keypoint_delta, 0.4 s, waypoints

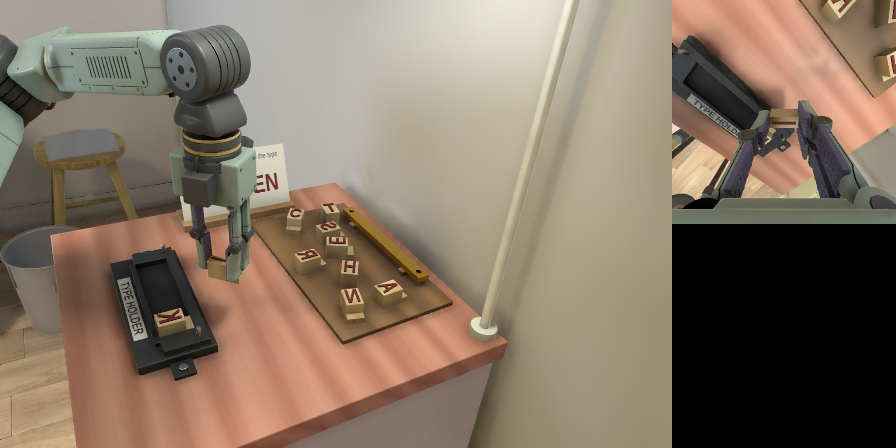R -123 396 553, 1 100 0, 96 -1 -29, 33. Base. Camera 495, 3 52 85, 100 -6 0

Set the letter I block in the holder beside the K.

R445513478505499466491500531 B500500500
